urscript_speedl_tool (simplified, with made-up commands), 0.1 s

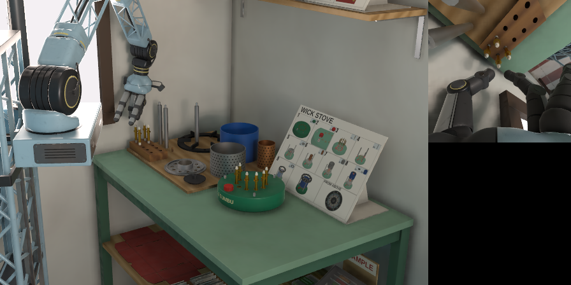R -312 763 2389, -16 99 -2, -25 -6 -97, 18, tips 0 -22 176, 30 124 157, 0 19 178, -30 125 157. Base. Camera 1717, 0 34 94, 100 -1 0

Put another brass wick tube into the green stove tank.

speedl(in_tool([0.015, 0.004, 0.070, 0.00, 0.00, 0.00]), a=5)
rq_move(224)
set_thumb([0.000, 0.000, 0.000])
set_index([0.000, 0.000, 0.000])
set_middle([0.000, 0.000, 0.000])
set_ring([0.000, 0.000, 0.000])
set_base([0.000, 0.000, 0.00])
